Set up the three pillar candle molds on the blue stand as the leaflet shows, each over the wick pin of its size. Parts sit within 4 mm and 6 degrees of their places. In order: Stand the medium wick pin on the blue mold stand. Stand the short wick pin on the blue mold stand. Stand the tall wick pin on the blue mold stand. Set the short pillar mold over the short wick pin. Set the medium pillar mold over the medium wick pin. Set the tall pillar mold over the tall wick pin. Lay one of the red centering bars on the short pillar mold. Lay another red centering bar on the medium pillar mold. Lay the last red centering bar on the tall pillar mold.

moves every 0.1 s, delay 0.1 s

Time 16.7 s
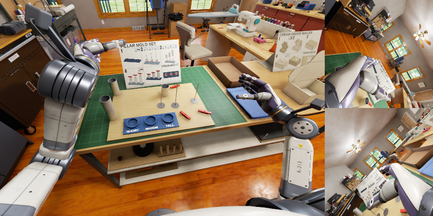C547 R578577351410497544544482588096t515488623i521606624m504606625r487607622l472604602e592629243 L457536352548500588586482453096t515512623i521394624m504394625r487393622l472396602e413602286 E489547

hold
R500497500 L500497500
R500490500e501491500 L500490500e500490501
R500482500e500482500 L500482500e500482500
R500479500e499478500 L500479499e500479499
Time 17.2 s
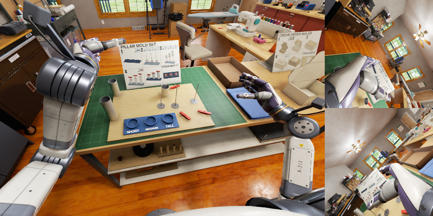C547 R578576351410497544544482588096t515488623i521606624m504606625r487607622l472604602e592629243 L457535352548500588586482453096t515512623i521394624m504394625r487393622l472396602e413601287 E489547

R500482499e498480499 L500482499e499481498
R500488500e498486499 L500488500e499487498
hold
hold
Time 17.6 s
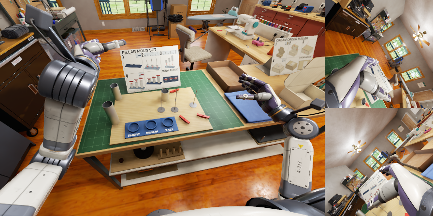C547 R578577351410497544544482588096t515488623i521606624m504606625r487607622l472604602e591629243 L457537352548500588586482453096t515512623i521394624m504394625r487393622l472396602e413602286 E489547

hold
hold
hold
B500499499
B500493495
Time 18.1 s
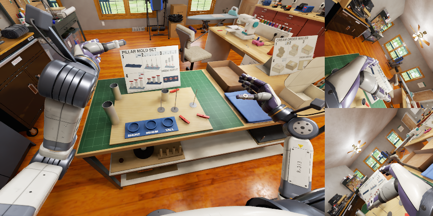C547 R578577351410497544544482588096t515488623i521606624m504606625r487607622l472604602e592629243 L457536352548500588586482453096t515512623i521394624m504394625r487393622l472396602e413602286 E489547

B500485489
B500475483
B500467477
B501459471
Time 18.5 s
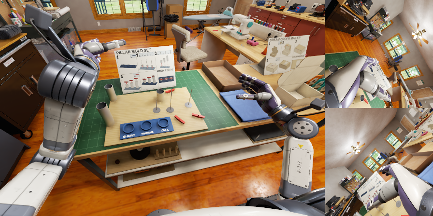C547 R578576351410497544544481588096t515488623i521606624m504606625r487607622l472604602e595629242 L457536352548500588586482453096t515512623i521394624m504394625r487393622l472396602e417602288 E489547

B503452466
B504445462
B506440458
L503499500 B509437455
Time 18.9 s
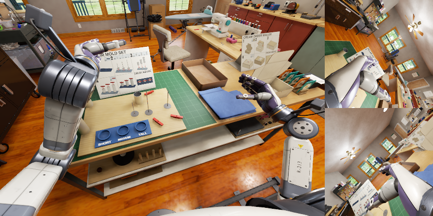C547 R578576351410497544544481588096t515488623i521606624m504606625r487607622l472604602e596629242 L457537352548500588586482453096t515512623i521394624m504394625r487393622l472396602e419602289 E489547

B510436454
B513433453
R499499499 B516434453
B518436454
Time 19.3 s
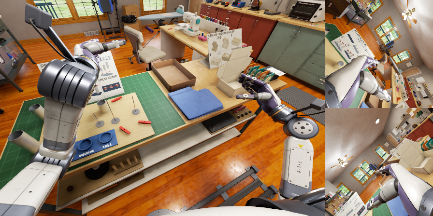C547 R578576351410497544544482588096t515488623i521606624m504606625r487607622l472604602e596629243 L457536352548500588586482453096t515512623i521394624m504394625r487393622l472396602e418602290 E489547

B520439455
B520444459
B520449462
B519456466
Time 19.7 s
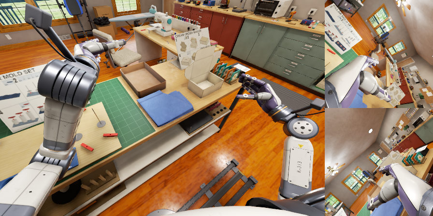C547 R578577351410497544544482588096t515488623i521606624m504606625r487607622l472604602e594629243 L457536352548500588586482453096t515512623i521394624m504394625r487393622l472396602e416602289 E489547

B517463471
B515470476
B512478482
B508486489
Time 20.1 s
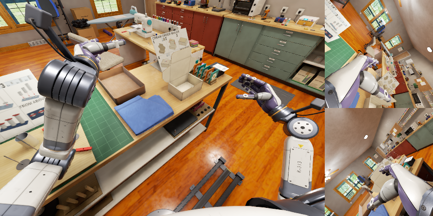C547 R578577351410497544543482588096t515488623i521606624m504606625r487607622l472604602e592629242 L457536352548500588586482453096t515512623i521394624m504394625r487393622l472396602e414602287 E489547

B503494495
hold
hold
hold
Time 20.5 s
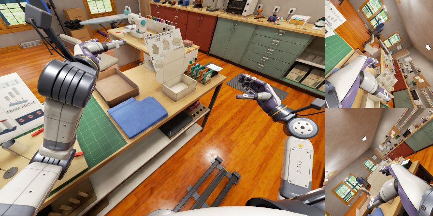C547 R578577351410497544543482588096t515488623i521606624m504606625r487607622l472604602e591629242 L457536352548500588586482453096t515512623i521394624m504394625r487393622l472396602e413602286 E489547

hold
hold
hold
hold
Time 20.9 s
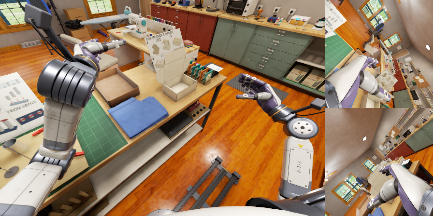C547 R578577351410497544544482588096t515488623i521606624m504606625r487607622l472604602e591629242 L457536351548500588586482453096t515512623i521394624m504394625r487393622l472396602e413602286 E489547

hold
hold
hold
E511500
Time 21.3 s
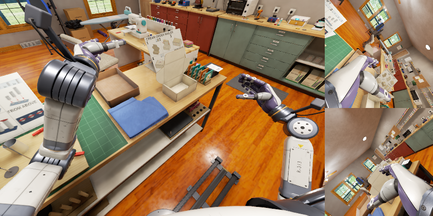C547 R578577351410497544544482588096t515488623i521606624m504606625r487607622l472604602e592629243 L457536352548500588586482453096t515512623i521394624m504394625r487393622l472396602e413602286 E489547

E534499
E566497
E598496
E624495
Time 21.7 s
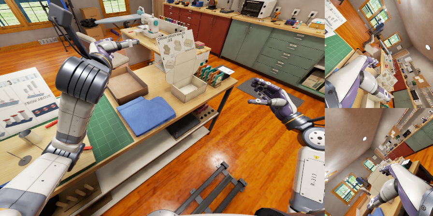C547 R598577336419497559558482579096t515488623i521606624m504606625r487607622l472604602e593630226 L479536357562500578577482439096t515512623i521394624m504394625r487393622l472396602e425602300 E499546

E643495
E651495
E649495
E636495
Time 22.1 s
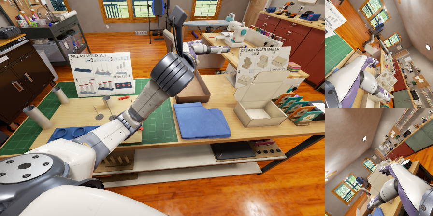C545 R642577258468497595593482531096t515488623i521606624m504606625r487607622l472604602e574630172 L557537345596500527527482405096t515512623i521394624m504394625r487393622l472396602e480602330 E535545

E614496
E585497
E550498
hold
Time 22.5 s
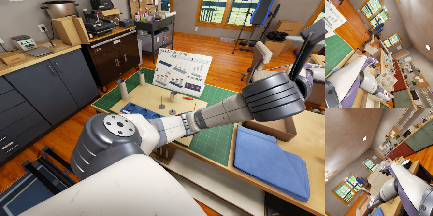C544 R640578189516497599597482484096t515488623i521606624m504606625r487607622l472604602e540630144 L605537305598500480480482404096t515512623i521394624m504394625r487393622l472396602e529603328 E562544

hold
hold
hold
hold
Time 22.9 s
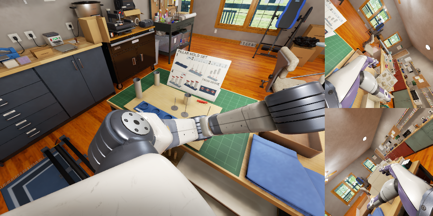C544 R637578182521497598596482479096t515488623i521606624m504606625r487607622l472604602e535630142 L608537299597500475475482405096t515512623i521394624m504394625r487393622l472396602e534603326 E565544

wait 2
Li499500500m500507500r500502500
Li497500500m500533494r500520501l501508504
Li495500500m501555473r501551487l503537506
Li495500500m502551457r502562458l507561486
Lm502528461r502542447l506553460
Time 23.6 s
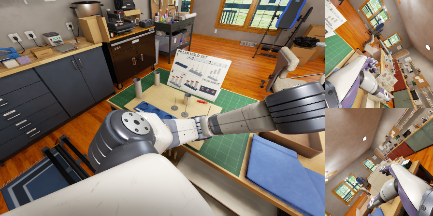C544 R637578182521497598596482479096t515488623i521606624m504606625r487607622l472604602e535630142 L608537299597500475475482405075t515512623i516395624m505448600r488445607l474435607e534603326 E565544

Lr502515462l505527456
Lm500502492r501501486l501504474
Lm500500495l500500491
Lm500500496r500500498
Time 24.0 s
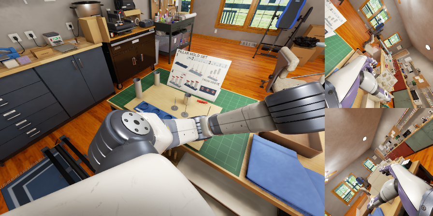C544 R637578182521497598596482479096t515488623i521606624m504606625r487607622l472604602e535630142 L608537299597500475475482405072t515512623i515395624m506457577r490460570l479461564e534603326 E565544

Ll500500498
L499502502t500492502i500514502r500500497l500499497
L497509508500499502500t500488502i500517502
L494517516500498504500t500489501i500515501
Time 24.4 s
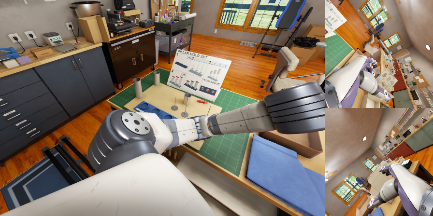C544 R637578182521497598596482479096t515488623i521606624m504606625r487607622l472604602e535630142 L608539301597501475476482405059t515506625i515407626m506457575r490460567l479461560e533604327 E565544

L491525525501497506500t500489500i500511500
L488532532501495509500t500491500i500511500e470511517
L487534534501494511500t500490500i500511500e469509518
L486535535501493512500t500490500i500511500e469507516
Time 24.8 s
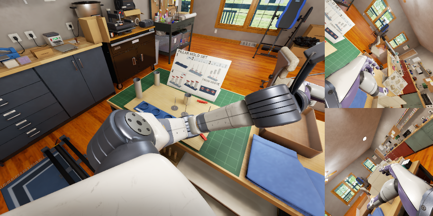C544 R637578182521497598596482479096t515488623i521606624m504606625r487607622l472604602e535630142 L603552314597514482485481403039t515493625i515421626m506457575r490460566l479461560e520609333 E565544

L485536534501493513500t500491500i500512500e469506515
L483536533501493514500t500491500i500512500e470504514
L481535533501492514500t500491500i500506500e471503512
L479534532501492514500t500490500i500505500e471501511
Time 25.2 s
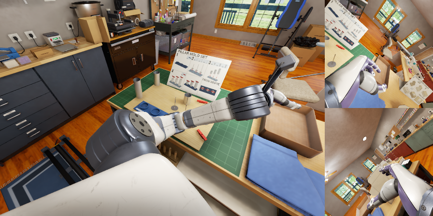C544 R637577182521497598596482479096t515488623i521606624m504606625r487607622l472604602e535630142 L595569329594533493500480402021t515482625i515434626m506457575r490460566l479461560e506611339 E565544

L477535530501492515500t500489500e470500511
L474534529501492515500t500497499i500506499m500500499r500500499l500500499
L473534528501492515500t500499499i500501499m500499500r500499500
L472534527501492515500t500497500
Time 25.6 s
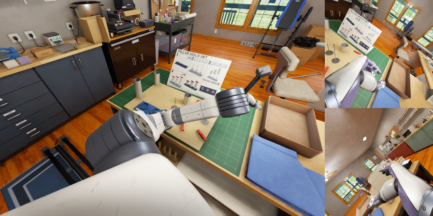C544 R637578182521497598596482479096t515488623i521606624m504606625r487607622l472604602e535630142 L584585342584553504515483403012t515474624i515438625m506457574r490460566l479461559e493611343 E565544

L471533525501492514500e468496508
L469533524501493514500
L469533524501493514500m500501500
L468534524501493513500
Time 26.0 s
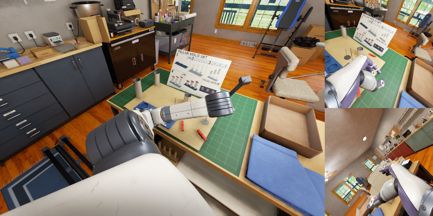C544 R637578182521497598596482479096t515488623i521606624m504606625r487607622l472604602e535630142 L570601354570570514529489405009t515470625i515437625m506456575r490459566l478461559e478610346 E565544

L469533524501493512500
L469533524501493512500e467490504
L471533524501494510500
L474531523501496509500
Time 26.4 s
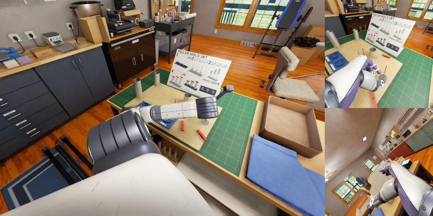C544 R637578182521497598596482479096t515488623i521606624m504606625r487607622l472604602e535630142 L557614363557579520538496408009t515470625i515437625m506457575r490459566l478461559e466607346 E565544

L480524519501497507500
L486517514501497504500
L493509507
hold
